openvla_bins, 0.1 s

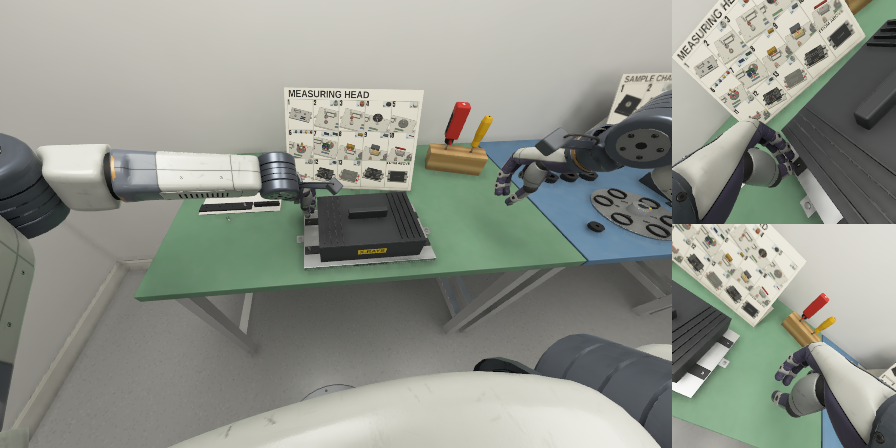R 366 -63 478, 0 65 76, -2 -76 65, 14, tips 15 33 125, 24 61 125, 7 62 125, -10 40 66, -21 39 59. L -77 -34 618, 0 65 76, -13 75 -65, 1, tips 15 -40 125, 24 -56 125, 7 -55 126, -10 -41 63, -21 -39 57. Base. Head -13 49. Camera 507, 0 -66 -76

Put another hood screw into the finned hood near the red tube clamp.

128 128 128 128 128 128 36 128 128 128 128 128 128 128 128 128 128 128 128 128 128 128 128 131 131 128 128 128 0 128 128 128 128 128 128 128 128 128 128 128 128 128 128 128 128 128 128 128 128
